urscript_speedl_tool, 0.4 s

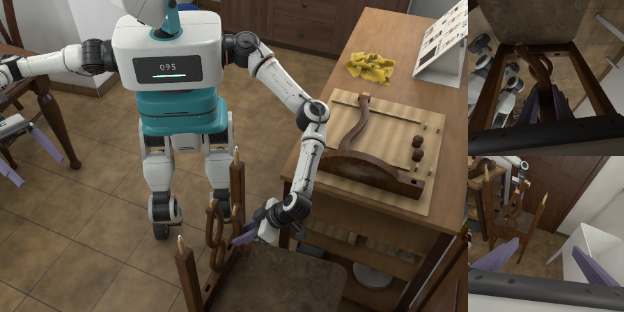R -557 845 761, 68 53 -50, -42 -27 -87, 128. L -14 1101 699, -60 78 15, -28 -3 -96, 30. Base. Camera 1880, -2 73 69, 100 3 0

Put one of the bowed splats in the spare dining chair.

speedl(in_tool([0.000, 0.000, 0.000, 0.00, 0.00, 0.00]), a=5) # right
rq_move(0) # right
speedl(in_tool([-0.091, 0.162, 0.096, -0.16, -0.05, 0.46]), a=5) # left
rq_move(255) # left
set_base([0.000, 0.000, 0.000])
